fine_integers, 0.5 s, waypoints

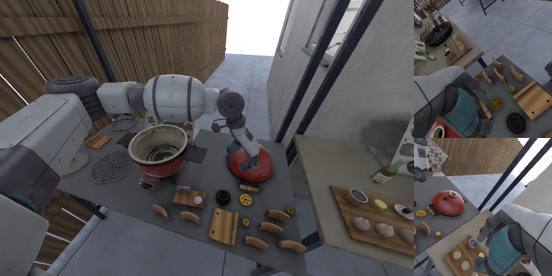R 425 -521 499, 0 0 -100, 94 34 0, 32, tips 21 32 153, 34 84 155, 9 84 154. L 560 9 289, 2 22 -97, 13 97 22, 32, tips 21 -32 153, 33 -84 155, 9 -85 155. Base. Head 16 41. Camera 185 24 733, 72 21 -66, 28 -96 0
42461,-52127,49945,17958,25723,-15,3162,2128,3199,15314,3402,8434,15496,874,8370,15428,55964,923,28863,2041,31064,3520,3243,2126,-3159,15331,3343,-8420,15451,869,-8464,15463,0,0,0,2871,7210

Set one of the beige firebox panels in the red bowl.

42455,-52133,49942,17958,25725,11,3135,2178,3243,15277,3404,8426,15498,872,8388,15432,53998,-9758,22509,10783,28321,3886,3220,2119,-3182,15329,3345,-8380,15452,872,-8398,15464,1,6,1,2859,7208
